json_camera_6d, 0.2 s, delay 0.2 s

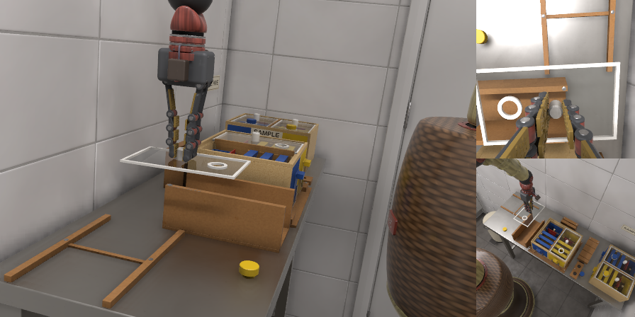R -105 -20 857, -8 96 25, -96 -14 24, 19. Base. Camera 349, 11 -97 -24
{"arm": {"position": [-0.105, -0.020, 0.857], "rotation": [-0.263, 0.224, -0.939, -0.962, -0.142, 0.235], "gripper": 0.019}, "base": [0.000, 0.000, 0.000]}

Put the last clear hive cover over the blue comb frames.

{"arm": {"position": [-0.048, -0.047, 0.938], "rotation": [-0.265, 0.244, -0.933, -0.962, -0.133, 0.238], "gripper": 0.012}, "base": [0.000, 0.000, 0.000]}
